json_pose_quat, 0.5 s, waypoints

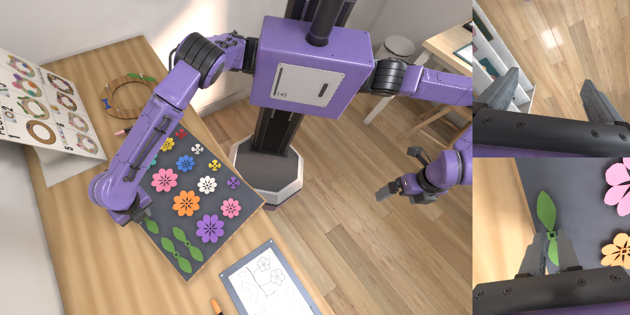R 584 -415 37, 0 1 -100, -82 57 0, 22. L 402 328 90, 0 0 -100, -11 99 1, 94. Base. Camera 721 -151 739, -48 -3 -88, -17 98 6
{"right": {"position": [0.584, -0.415, 0.037], "rotation": [0.001, -0.464, 0.886, 0.002], "gripper": 0.022}, "left": {"position": [0.402, 0.328, 0.090], "rotation": [0.002, 0.054, -0.999, -0.003], "gripper": 0.094}, "base": [0.000, 0.000, 0.000]}

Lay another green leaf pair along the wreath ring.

{"right": {"position": [0.584, -0.414, 0.022], "rotation": [0.001, -0.465, 0.885, 0.003], "gripper": 0.015}}
